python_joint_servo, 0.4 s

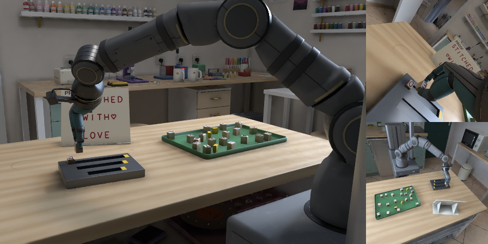R joints -41 42 -1 70 -36 48 67, 548 325 68, -1 1 -100, 99 -13 -1, 7, tips 13 26 104, 13 54 105, 6 37 53. Torso joints 446. Base. Camera -261 568 307, 81 -54 -22, -55 -83 1
arm.servo_j([-0.711, 0.733, -0.012, 1.213, -0.621, 0.833, 1.178])
arm.gripper.move(0.007)
arm.move_thumb(0.013, 0.026, 0.104)
arm.move_index(0.013, 0.054, 0.105)
arm.move_middle(0.006, 0.037, 0.053)
torso.move(0.446)
base.move(0.000, 0.000, 0.000)

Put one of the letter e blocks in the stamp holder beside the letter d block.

arm.servo_j([-0.713, 0.725, -0.022, 1.241, -0.626, 0.801, 1.208])
arm.gripper.move(0.000)
arm.move_thumb(0.014, 0.037, 0.100)
arm.move_index(0.015, 0.043, 0.101)
